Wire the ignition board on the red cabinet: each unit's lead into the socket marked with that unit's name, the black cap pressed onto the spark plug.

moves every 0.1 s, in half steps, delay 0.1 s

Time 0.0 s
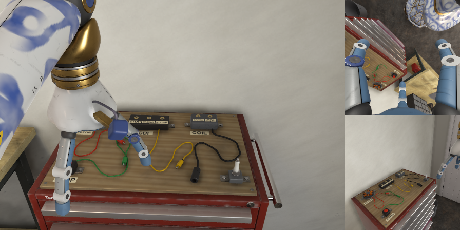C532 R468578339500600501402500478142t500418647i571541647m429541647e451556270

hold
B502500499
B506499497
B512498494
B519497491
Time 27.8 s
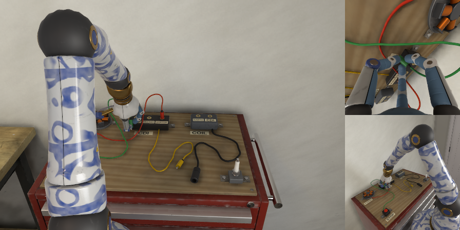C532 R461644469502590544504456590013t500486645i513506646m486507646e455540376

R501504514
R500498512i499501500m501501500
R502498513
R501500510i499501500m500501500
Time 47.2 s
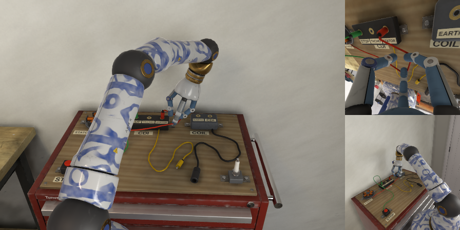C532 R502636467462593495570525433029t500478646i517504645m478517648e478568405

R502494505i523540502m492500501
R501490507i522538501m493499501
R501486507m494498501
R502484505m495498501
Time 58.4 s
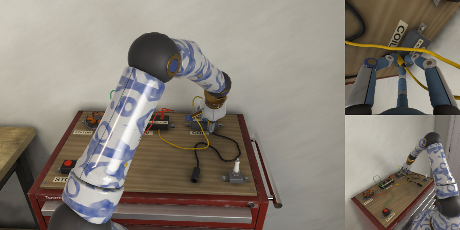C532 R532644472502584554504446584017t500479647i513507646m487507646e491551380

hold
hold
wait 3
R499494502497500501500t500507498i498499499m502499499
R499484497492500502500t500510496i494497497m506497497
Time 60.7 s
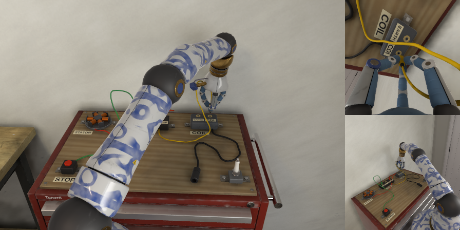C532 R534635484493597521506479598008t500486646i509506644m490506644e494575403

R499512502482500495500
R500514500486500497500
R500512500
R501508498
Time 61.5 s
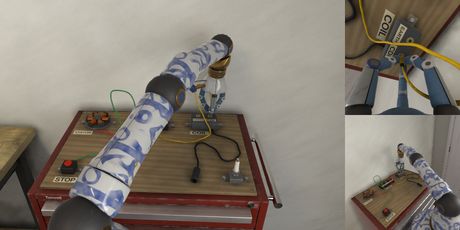C532 R534639484495599513506487599008t500486646i509506644m491506644e495584407

R500514500
hold
R500508500
hold
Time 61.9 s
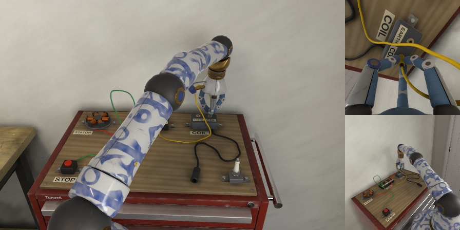C532 R534640484495599513506487599008t500486646i509506644m491506644e495583407

hold
R502514501t500516491i482489488m517489489
R502518501t500518490i481489487m519488487
R501520503
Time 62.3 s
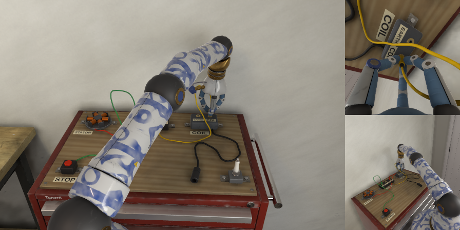C532 R534640484495599513506487599007t500486646i509506644m491506644e495583407

R501518503i481488487
R502518501
hold
hold
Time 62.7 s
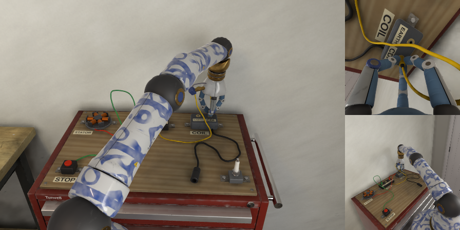C532 R534641484495599513506487599007t500487645i509506644m491507644e495583407

R502508501
R500502500
R500498500
R500494500
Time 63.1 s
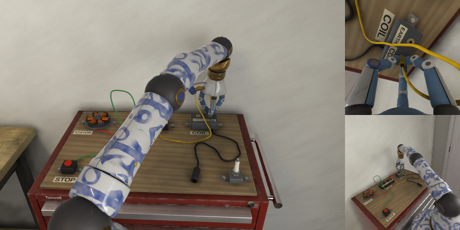C532 R534641484495599513506488599007t500487645i509506644m491507644e495583407

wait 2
R500498500
Rt500512494i487492492m513492492
Rt500500499i500499499m500499499
R500496500t500492501i509505502m491504502
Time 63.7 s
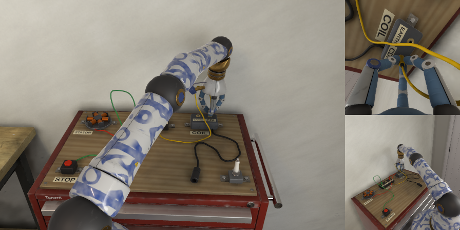C532 R534640484495599513506488599008t500486646i509506645m491507644e495584407

Rt500492501i511506502m490505502
R501496498t500493501i511506502m490505502
R501492498t500497500i505502501m496502501
R501484498i501500500
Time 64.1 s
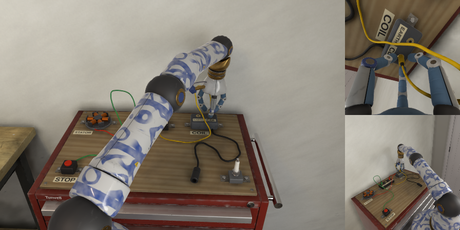C532 R534640484495599513506488599030t500477647i520512647m480511647e495584407

R503476490t500501500
R507468479
R512456463
R511444451
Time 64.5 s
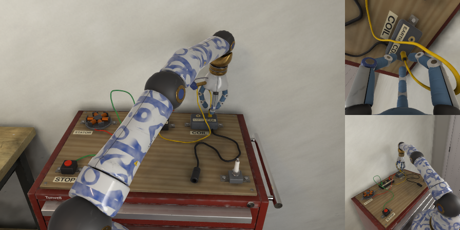C532 R535634481495599513506487599029t500478647i520511647m480511647e495581406

R503428442
R488418440498504499500
R458420451499514497500
R431430473499524497500
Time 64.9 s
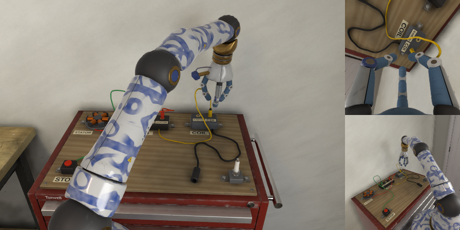C532 R534619470496599513508487599029t500478647i520511647m480511647e491565397

R408450497502532497500e422440472
R395470515502536497500e422456484
R394492530500536496500
R396510538500536496500
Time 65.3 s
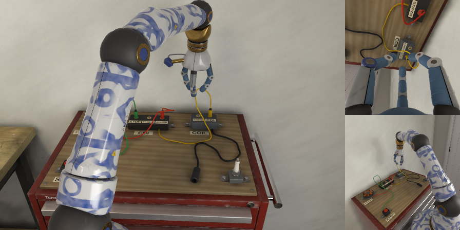C532 R515610470502599515530485594029t500478647i520511647m480511647e476551390

R405534543502534497500
R411550544502532497500
R430566539502522497500
R447576532501510498500
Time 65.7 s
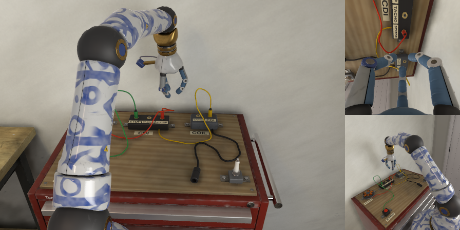C532 R496618478508599515551483584029t500478647i520511647m480511647e465551392

R469576522500504500500
R482574513
R492564507
R496552503
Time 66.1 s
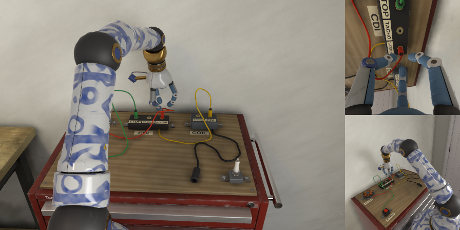C532 R490634483509599514554483583029t500478647i520511647m480511647e461555398

R500538500
R500526500
R500514500
hold
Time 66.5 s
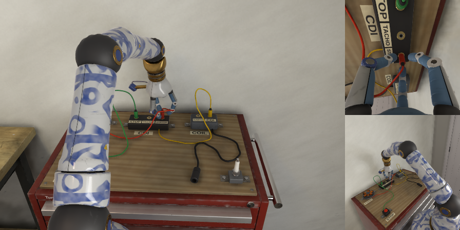C532 R489641483509599514554483583029t500478647i520511647m480511647e461557399

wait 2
Rt500505500i496498500m505497500
hold
R502500501t500506500i495498500m505497500
Rt500505500i495497500m505497500
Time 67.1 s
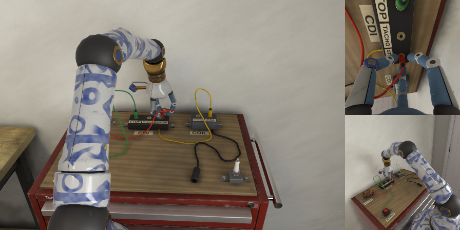C532 R489641483509599514554483583022t500481647i517510647m483510647e461557400

Rt500505500i495497500m505497500
Rt500501500i495497500m505497500
Ri495497500m505497500
Rt500505498i496497498m505497497
